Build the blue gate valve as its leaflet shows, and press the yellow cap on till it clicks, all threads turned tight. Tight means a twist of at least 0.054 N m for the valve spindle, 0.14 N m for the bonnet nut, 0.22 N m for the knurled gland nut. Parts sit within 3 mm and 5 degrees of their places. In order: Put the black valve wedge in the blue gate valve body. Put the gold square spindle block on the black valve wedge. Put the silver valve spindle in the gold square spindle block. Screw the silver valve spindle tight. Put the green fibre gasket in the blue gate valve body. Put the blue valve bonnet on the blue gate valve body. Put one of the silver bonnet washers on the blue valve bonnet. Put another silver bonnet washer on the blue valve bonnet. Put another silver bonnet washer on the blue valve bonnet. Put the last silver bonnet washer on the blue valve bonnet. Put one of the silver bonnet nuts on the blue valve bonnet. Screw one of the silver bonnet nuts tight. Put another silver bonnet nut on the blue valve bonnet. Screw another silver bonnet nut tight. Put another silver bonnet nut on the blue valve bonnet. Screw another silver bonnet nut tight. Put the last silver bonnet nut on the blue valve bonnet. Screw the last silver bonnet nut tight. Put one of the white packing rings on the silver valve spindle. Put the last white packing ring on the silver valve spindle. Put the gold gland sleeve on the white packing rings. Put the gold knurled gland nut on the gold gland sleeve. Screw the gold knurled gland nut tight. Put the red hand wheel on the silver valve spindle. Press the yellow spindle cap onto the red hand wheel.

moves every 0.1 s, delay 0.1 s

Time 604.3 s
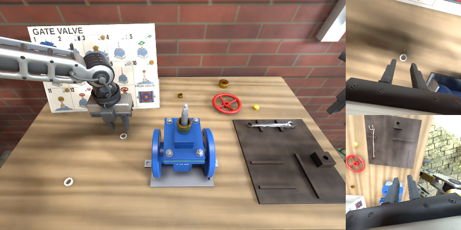C549 R572555296500600500535500406020e628516253 L459610330500600500600500504035e406522294 E500549

Le500500500
R500501500
hold
hold
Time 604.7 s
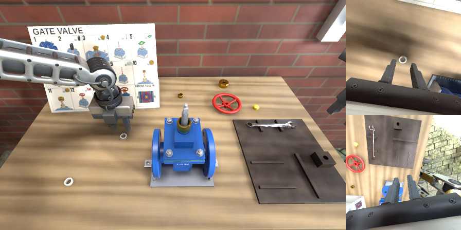C549 R573555296500600500535500407020e628516253 L459613331500600500600500502035e407523295 E500549

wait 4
L499505499
L499510499
L499514499
L500514500
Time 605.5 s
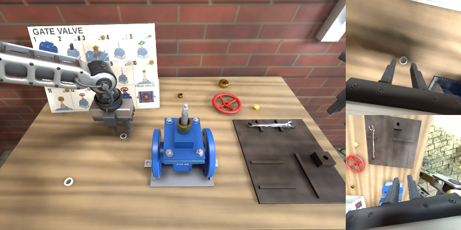C549 R573555296500600500535500407020e628516253 L459615331500600500600500502035e407524296 E500549

L500512499
L500510500
L500507500
L500504500
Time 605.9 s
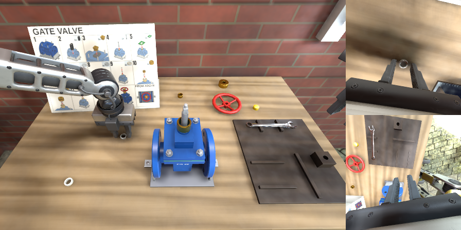C549 R573555296500600500535500407020e628516253 L459620331500600500600500502035e408527296 E500549

hold
hold
L500500500500500500483
hold
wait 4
